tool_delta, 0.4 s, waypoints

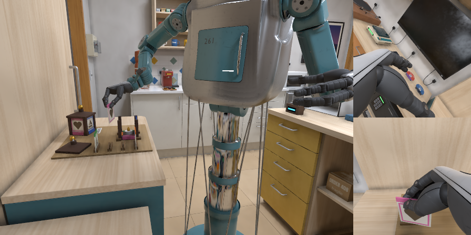R -280 177 874, -15 70 -70, -99 -9 12, 0, tips 15 41 124, 24 52 125, 6 52 125. L 255 49 446, -91 15 38, 36 -16 92, 96, tips 15 12 123, 21 -106 124, 4 -106 125. Base. Camera 375, 0 25 97, 100 -1 0

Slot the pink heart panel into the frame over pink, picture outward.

R475494474464490537500t507543472i493476487m497478486 L500500500 B500500500
